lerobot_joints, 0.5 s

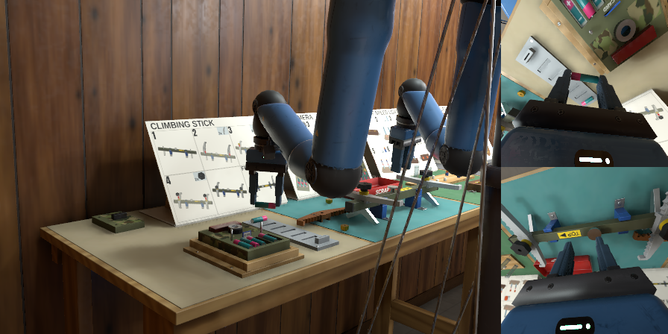R joints 35 -1 122 0 -111 -35, 378 -425 965, 15 -10 -98, 2 99 -10, 42. L joints -22 5 109 0 -112 -32, 432 75 927, 3 -1 -100, 80 60 1, 50. Torso joints 749. Base. Camera -431 922 1226, 72 -67 -18, -67 -74 2
{"right_j1.pos": 35.2, "right_j2.pos": -0.6, "right_j3.pos": 122.0, "right_j4.pos": 0.1, "right_j5.pos": -111.1, "right_j6.pos": -34.6, "right_grip.pos": 44, "left_j1.pos": -21.7, "left_j2.pos": 4.8, "left_j3.pos": 109.3, "left_j4.pos": 0.2, "left_j5.pos": -112.3, "left_j6.pos": -31.5, "left_grip.pos": 53, "t1.pos": 749.4, "forward.pos": 0.0, "left.pos": 0.0, "turn_left.pos": 0.0}

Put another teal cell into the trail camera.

{"right_j1.pos": 35.1, "right_j2.pos": -0.6, "right_j3.pos": 122.0, "right_j4.pos": 0.1, "right_j5.pos": -111.1, "right_j6.pos": -34.5, "right_grip.pos": 44, "left_j1.pos": -12.7, "left_j2.pos": -10.0, "left_j3.pos": 124.8, "left_j4.pos": -0.1, "left_j5.pos": -111.8, "left_j6.pos": -72.4, "left_grip.pos": 49, "t1.pos": 749.4, "forward.pos": 0.1, "left.pos": 0.1, "turn_left.pos": 0.0}
